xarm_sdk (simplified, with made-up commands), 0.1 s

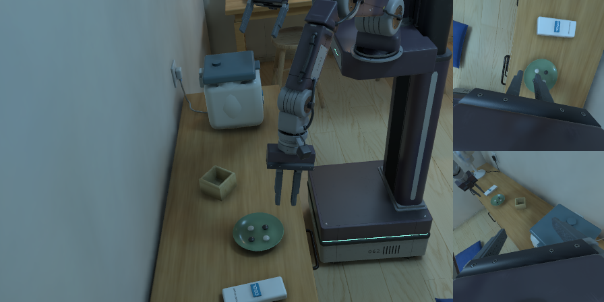R 394 -3 353, 41 62 -66, 84 -54 2, 110. L 372 584 142, 15 19 -97, 99 -3 15, 28. Camera 422 1402 924, 8 -80 -60, -99 -1 -12
right.set_servo_cartesian([394.0, -2.6, 353.0, 178.3, -48.5, 58.8])
right.set_gripper_position(850)
left.set_servo_cartesian([371.8, 583.7, 142.1, 171.4, -11.1, 90.2])
left.set_gripper_position(218)

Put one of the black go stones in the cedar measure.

right.set_servo_cartesian([394.1, -2.4, 353.0, 178.3, -48.6, 58.8])
left.set_servo_cartesian([415.4, 591.8, 117.4, 174.3, -19.6, 75.3])
